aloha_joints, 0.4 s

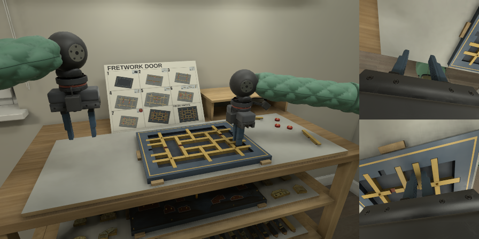R joints 87 45 -80 117 91 -98 162, 674 -141 39, 0 0 -100, -100 0 0, 11. L joints 118 65 -103 118 105 -95 52, 645 351 156, 0 0 -100, -1 -100 0, 45. Torso joints 451. Base. Camera 65 253 416, 88 -26 -39, -29 -96 -1
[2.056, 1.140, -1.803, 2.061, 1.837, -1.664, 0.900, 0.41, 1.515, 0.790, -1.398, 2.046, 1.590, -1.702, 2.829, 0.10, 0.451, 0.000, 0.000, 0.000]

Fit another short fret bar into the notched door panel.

[2.055, 1.140, -1.803, 2.060, 1.837, -1.664, 0.899, 0.41, 1.508, 0.790, -1.403, 2.047, 1.580, -1.697, 2.828, 0.00, 0.451, 0.000, 0.000, 0.000]
